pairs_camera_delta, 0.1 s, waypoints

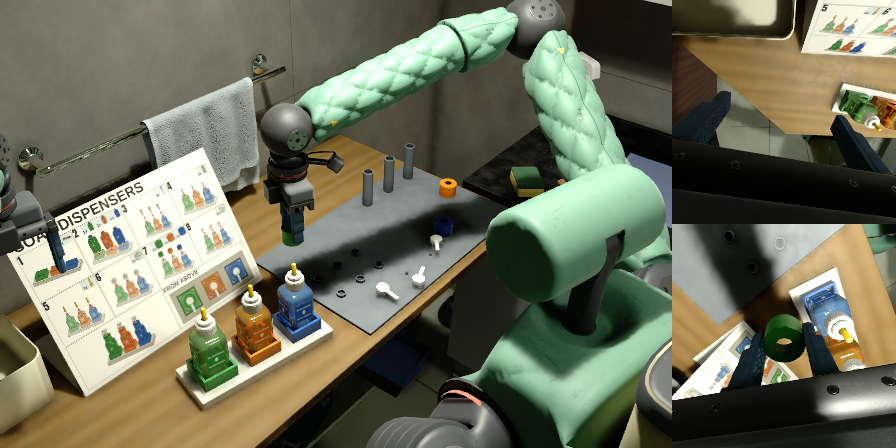R -80 11 1275, 1 81 59, 42 53 -73, 40. L -452 79 978, 1 81 59, 80 -36 49, 110. Camera 1776, -1 -81 -59

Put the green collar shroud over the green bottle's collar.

R: position x=-30 y=+22 z=-46 rotation rx=-0.1 ry=-17.1 rz=-12.4 grip=-7 | L: position x=+0 y=-1 z=+0 rotation rx=+0.0 ry=+0.0 rz=+0.1
